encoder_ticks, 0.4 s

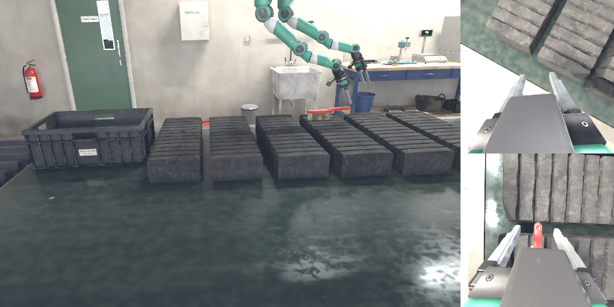R joints -12 42 34 8 -53 -22, 520 -63 232, 35 19 -92, 50 -87 1, 72. L joints 10 53 24 19 -54 -42, 586 231 301, 44 -20 -88, -41 -91 0, 52. Torso joints 506. Base. Camera 828 -2214 702, -44 82 -37, 88 47 -2
1916,2522,2429,2144,1443,1797,72,2156,2655,2322,2267,1430,1570,52,506,0,0,2048

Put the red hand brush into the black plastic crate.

1915,2527,2416,2157,1444,1773,72,2156,2655,2323,2267,1429,1570,52,506,0,0,2048
